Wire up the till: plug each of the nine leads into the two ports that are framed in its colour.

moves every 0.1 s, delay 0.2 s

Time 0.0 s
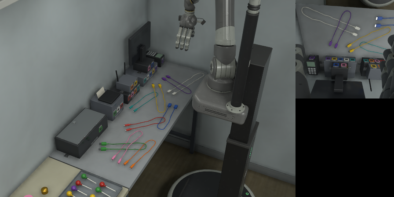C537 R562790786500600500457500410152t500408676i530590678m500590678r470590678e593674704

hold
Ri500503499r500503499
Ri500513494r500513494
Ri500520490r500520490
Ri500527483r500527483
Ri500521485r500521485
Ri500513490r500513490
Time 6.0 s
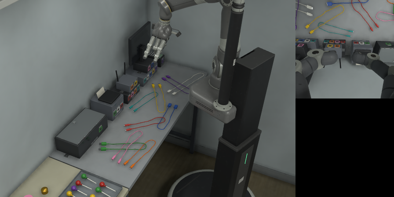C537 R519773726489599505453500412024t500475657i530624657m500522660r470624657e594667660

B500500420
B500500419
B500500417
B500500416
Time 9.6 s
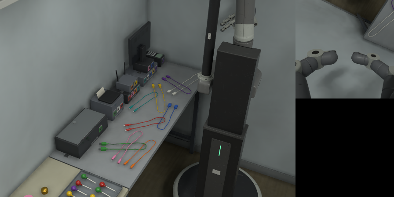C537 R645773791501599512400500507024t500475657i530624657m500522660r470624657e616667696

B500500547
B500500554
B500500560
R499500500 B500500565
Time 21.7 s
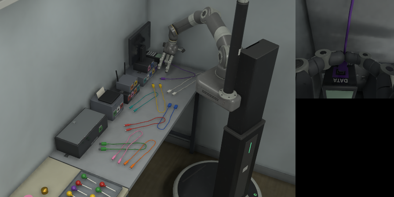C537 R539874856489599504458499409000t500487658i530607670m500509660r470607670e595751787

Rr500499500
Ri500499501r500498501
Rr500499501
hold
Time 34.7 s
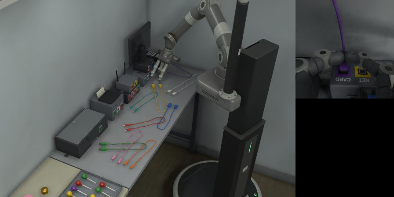C537 R527875832481598510455500411000t500487658i530607670m500508661r470613666e591733782

R496499500r500493505
hold
Rt500504498m500493496r500496502
R496499500500499499500i500497501r500498501
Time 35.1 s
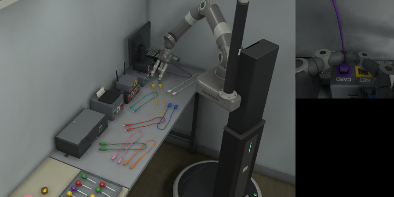C537 R527875832481598510455500411000t500487658i530605672m500508661r470607670e590734782

R495499500499498498500i500496502r500497502
R493499501498496496500i500495502m500494496r500495502
R491498502498496496500i500498501r500497501
R488497502498497497500i500501500m500494497
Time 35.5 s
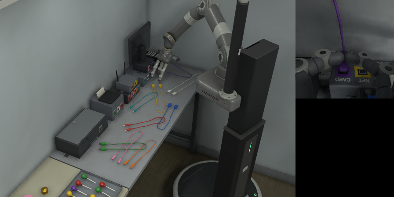C537 R527875832483598508457500410000t500487658i530601673m500508661r470604672e590734782

R486496503499498498500t500503498i500503499m500495497r500502499
R485496503i500503498r500503499
R485497502i500503498r500503498
R485498502i500503498r500503498
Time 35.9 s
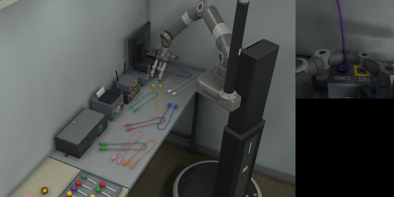C537 R526874832488599505459500409000t500486659i530602673m500508661r470602673e587736782

Ri500503498
Rm500495498r500503499
Ri500502499
Rr500502499
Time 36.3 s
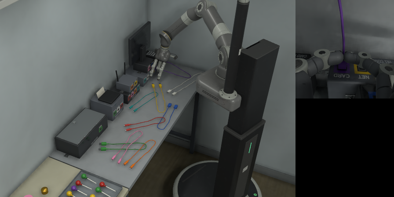C537 R524874833488599505459500409000t500485658i530605671m500508660r470605671e586737782

R491499501
R496500500
R498500500500498500500
R499500500
R500500500t500503498i500502499m500497498r500502499
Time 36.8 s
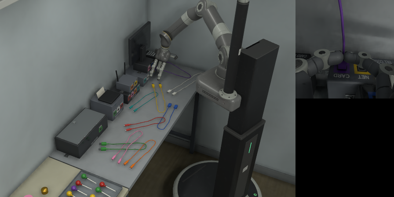C537 R524874832487599506459500409000t500485658i530607670m500507660r470607670e586736782

Rt500501499i500509494m500501499r500508494
Rt500498499i500514490m500506499r500515489
Rt500497500i500514489m500508500r500515489
Rt500497500i500510492
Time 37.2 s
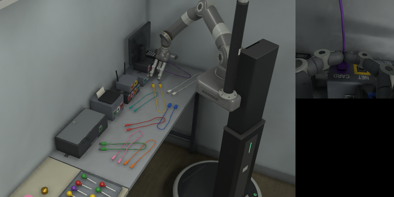C537 R525874832488599505461500408000t500485658i530612667m500508660r470612667e587736782

Rt500497500
Rr500501499
Rr500502498
hold
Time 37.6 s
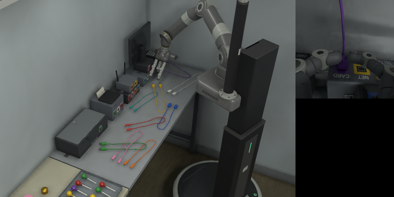C537 R525874833488599505461500408010t500482658i530625657m500515660r470623658e587736782

Rt500501500
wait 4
R501498500
R501494499
R503488497
R506484493500502500500t500496500m500504500
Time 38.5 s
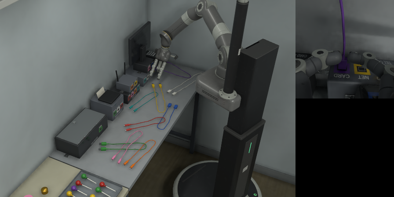C537 R525873833488599505461500408010t500483658i530625657m500516660r470623659e587736782

R509483484500506500500t500493500m500507500
R510484474499510501500
R507488462498516501500
R505494453498521501500
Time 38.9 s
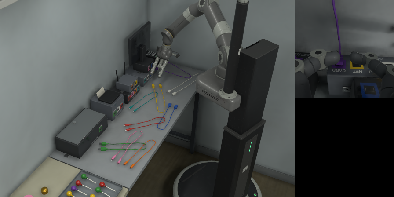C537 R528867827488599506455500411019t500478658i530625657m500520660r470623659e588728780

R502499447498524501500
R500501446497525501500
R496505451497524502500
R494508459498521502500
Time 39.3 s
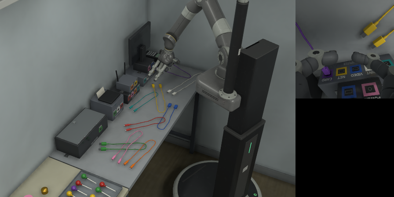C537 R529864806487599508429497430023t500476658i530625657m500522660r470623659e583714771

R494509472499515501500
R494507484499509500500
R497504493
R499502499500501500500
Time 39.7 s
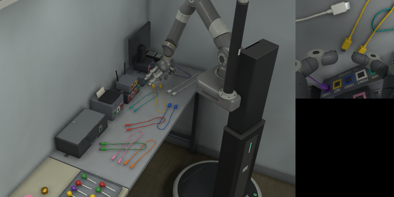C537 R527867791487599509412493452023t500476658i530625657m500522660r470623659e569709761

R500500500
hold
hold
hold
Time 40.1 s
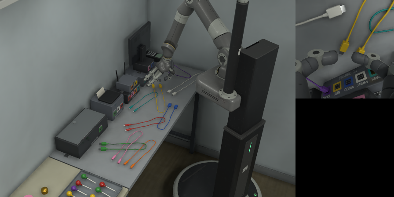C537 R526868790487599509411493454023t500476658i530625657m500522660r470623659e567709760

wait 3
R500505499500501500500t500502500m500499499r500502498
R498511496500503500500t500504499i500497502m500496498r500500499
R496517493500505500500t500504500i500499500m500496500r500502498
R495522491500506500500t500501500m500499500
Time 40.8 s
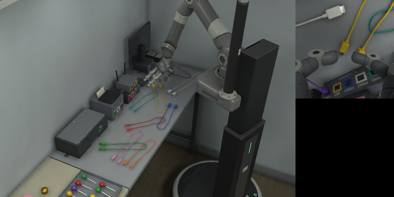C537 R526870790488599509411493455022t500477657i530625657m500522660r470622659e566710760

R497522494500504500500t500502500i500498502m500497499r500502498
R499519497500502500500t500499500i500501499m500499500r500504496
R500514500t500501500i500499501m500496499r500502498
R500510500t500500501i500502499m500500501r500505496
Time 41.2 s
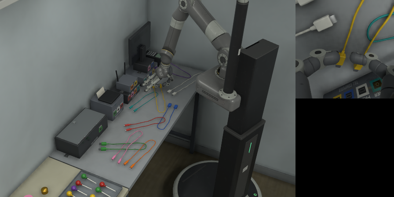C537 R525879787489599510408493462016t500479657i530623658m500518659r470620661e559716759

R500507499t500502499i500499502m500497499r500503497
R500505500t500501500i500501500m500499500r500505496
Rm500501501r500505496
Rt500500501i500501499
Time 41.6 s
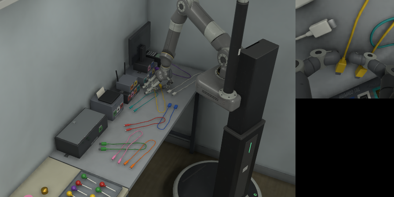C537 R524883787488599510408493462013t500480657i530624658m500516659r470620661e556720760

Rt500503501m500497501r500503497
Rt500504501m500495500r500501499
Rt500504501m500495500
Rt500504501m500495500
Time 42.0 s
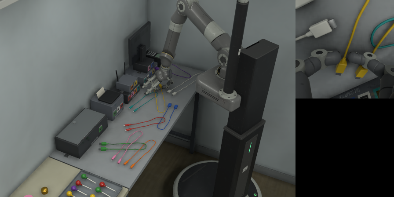C537 R525883787489599510408493462010t500482657i530623659m500515660r470625657e556721760

Rt500503501m500495500
Rt500503501m500495500
R499500499t500503501m500495500
R499496499t500498500m500494499
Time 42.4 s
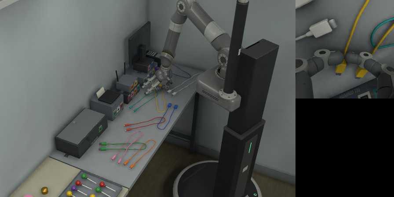C537 R525883787489599510408493462000t500487657i530623659m500510660r470625657e556721760

R500491500m500494499
R501487500t500503498i500501499m500496497r500498501
R501488500t500506498i500497502m500494496r500494506
R500493500i500493506r500493506
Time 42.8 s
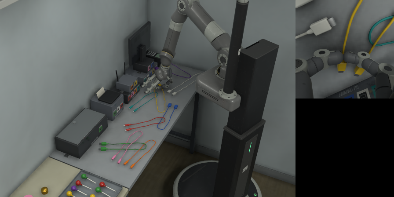C537 R524880787488599510408493462000t500485658i530623659m500506661r470625657e557719759

Rt500504498i500492506m500495496r500492506
Rt500503498i500497502m500495497r500492506
Rr500492506
Ri500497502m500495497r500492505
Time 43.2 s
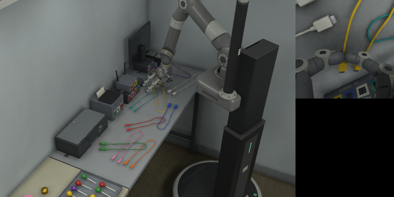C537 R524878787488599510408493462000t500487658i530614666m500508661r470616664e558716758

hold
hold
Ri500498501
hold
Ri500498501
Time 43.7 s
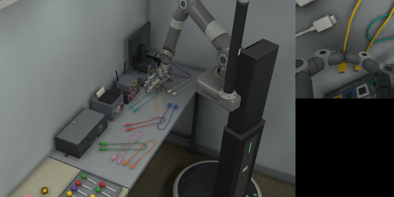C537 R524878787488599510408493462000t500487658i530609669m500508661r470607670e558716759

Ri500498501
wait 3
Re504500503
hold
R500500500e506501505
Re507501506
Re507501506
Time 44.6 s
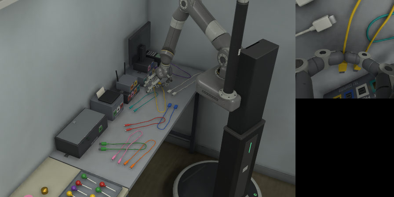C537 R524878787488599510408493462000t500487658i530607670m500508661r470607670e559716759

Re507501506
Re508501507
Re509501507
Re511502508
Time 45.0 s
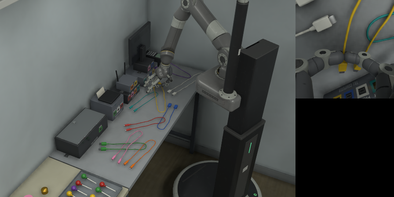C537 R524878787488599510408493462000t500487658i530607670m500508661r470607670e562717762

Re513503510
Re515504512
Re516504512
R501496498501500501500e507498503
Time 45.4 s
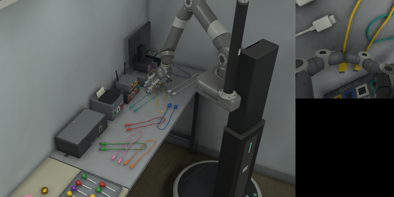C537 R524878787489599510408493462000t500487658i530607670m500508661r470607670e567718765

R501491496503500501500
R501485494505500500500
R500481493505500500500t500504498i500499500e480477470
R501479493506501501500i500498501r500499501e489478475
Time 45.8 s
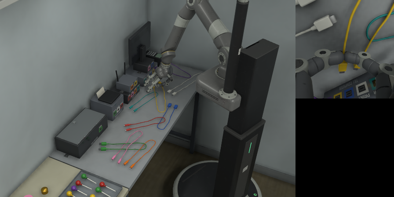C537 R525876786488598512408493462000t500487658i530607670m500508661r470607670e569716766

R503476491507501501500i500497502m500494496r500497502e502478483
R503468487509501501500i500497502m500495497e514474486
R503461486511501502500i500498501e517470483
R503455484512502502500i500498501m500494496r500498501e515466474
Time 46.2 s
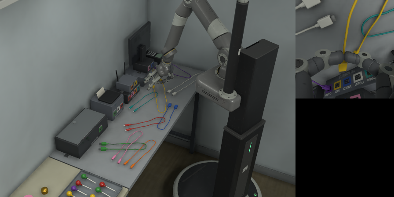C537 R525867783487597521408496462000t500487658i530606671m500508661r470606671e564706755

R502449482512504502500t500505498i500496502m500493496r500496502
R503445481511506502500t500505497i500495503m500492495r500494503
R503443480510507503500t500506497i500494503m500491495r500494503
R504442481510507503500t500504498i500498501m500494496r500498501
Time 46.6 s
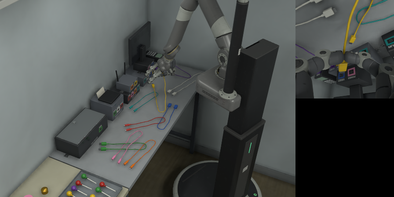C537 R526847777485591538406499465000t500487658i530602672m500508661r470603672e572691744

R504441481510508502500i500503498r500503498
R503441481509508501500i500507497r500506497
R503441480509508501500i500506497m500493496
R503441481508508501500t500505497i500501499m500492495r500502499
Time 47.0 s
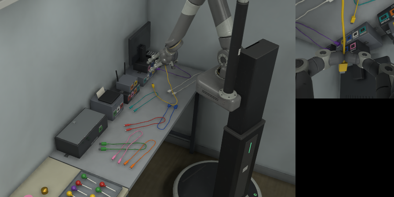C537 R528821769485583553403499475000t500487658i530599674m500508661r470599674e582675721

R502441483506508500500i500497501m500491495r500498501
R501440484504507500500t500506497i500495503m500491494r500495503
R501440484502507500500t500504498i500498501m500494496r500497502
R501439484502506499500i500502499r500502499
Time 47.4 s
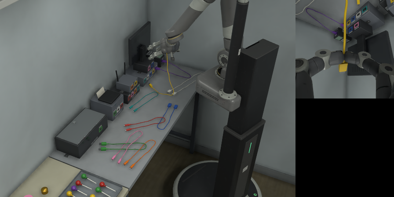C537 R529795761490576564401499486000t500487658i530602672m500508661r470603672e598667699

R501439484502506499500i500505497r500505497
R500439484501507499500m500493496
R500439485501507500500t500505497i500501500m500492495r500501500
R499440485501506500500i500497502m500491495r500497502
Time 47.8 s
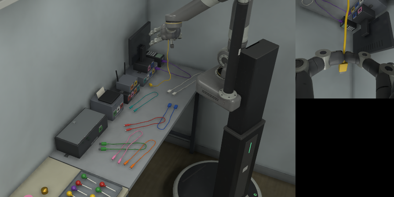C537 R530768754496573568400499495000t500487658i530602672m500508661r470602673e614666683

R498440483501507499500i500494503r500494503
R492444479501509499500m500491494
R485449476501511499500i500495502r500495502
R477456472501512499500i500496502r500496502
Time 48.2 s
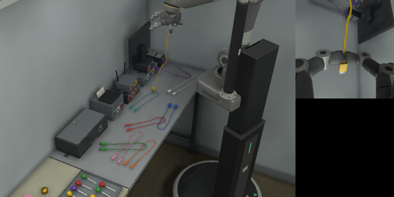C537 R531742747503572570400499505000t500487658i530601673m500508661r470601673e622668676

R472463470500512499500t500504498i500499501m500494496r500499500
R468473467499510499500i500504498m500493496r500504498
R467483466499508499500i500505497r500506497
R465492463500506499500t500505497i500503498m500492495r500503499
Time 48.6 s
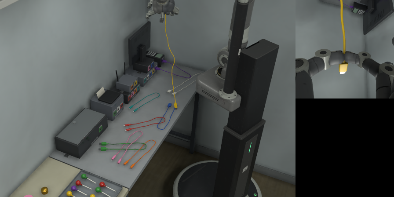C537 R523722735515570569402499522000t500487658i530597675m500508661r470596675e611666683

R462502460500504499500i500499500m500491495r500499501
R461513458i500497502r500496502
R463524459499500499500i500496502r500495502
R469531466i500496502
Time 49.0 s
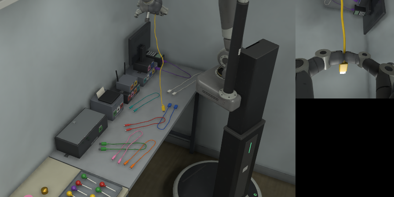C537 R509717720522570568405499532000t500487658i530600673m500508661r470601673e589669698

R478536479499499500500r500497501e469514500
R488537497498498500500i500498501e484508507
R500535517
R510532533497497501500e517494519
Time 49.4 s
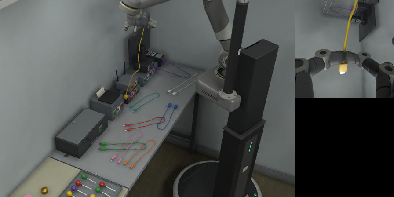C537 R495729705522570568405499532000t500487658i530596675m500508661r470596676e570676700

R517528545497497501500e531489514
R521525549497497501500
R522525550497497501500
R521527551496495501500
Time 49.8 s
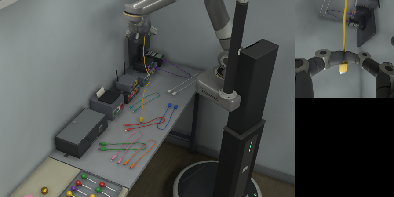C537 R498743718520572567404500529000t500487658i530595676m500508661r470595676e575674706

R521530550496492501500
R521533548496490501500
R519535545495487501500
R518537543494485501500
